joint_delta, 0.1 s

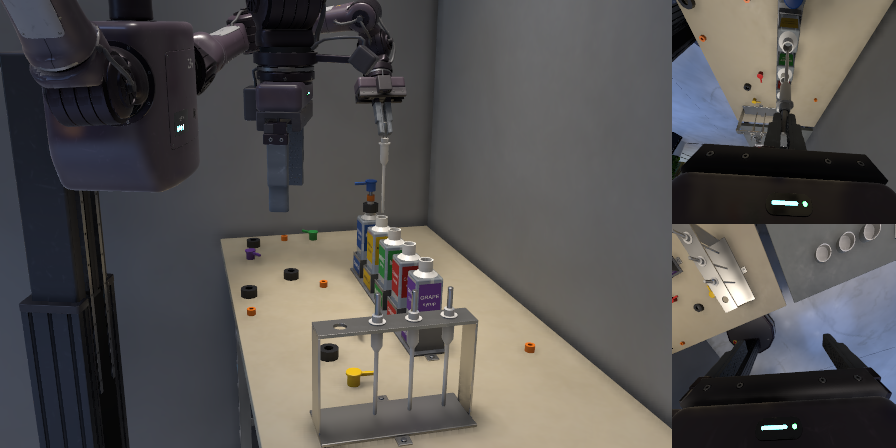R joints 4 136 3 114 -74 44 120, 376 -400 450, 0 0 -100, 0 -100 0, 110. L joints 140 74 -131 90 -80 38 35, 482 382 395, 15 -48 -87, 95 30 0, 8. Torso joints 820. Base. Camera 489 -1134 634, -7 95 -29, 100 8 1

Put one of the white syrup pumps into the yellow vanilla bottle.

L492511500513510484503492 B500500500
